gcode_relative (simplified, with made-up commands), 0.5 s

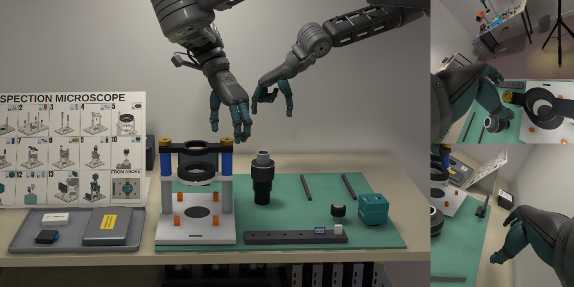R 458 -149 198, 0 0 -100, 91 42 0, 54, tips 15 -1 124, 15 94 125, 6 43 74, -10 41 66. L 388 130 229, 0 0 -100, 98 -22 0, 78, tips 15 0 124, 24 -93 125, 6 -93 125, -10 -40 66. Base. Camera -452 1187 701, 60 -72 -35, -77 -64 -1

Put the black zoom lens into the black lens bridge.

T1 G91 G1 X0.0 Y0.0 Z0.0 A0.0 B0.0 C0.0 S54.4
T2 G91 G1 X-3.9 Y-33.3 Z5.6 A0.0 B-0.2 C14.9 S78.1
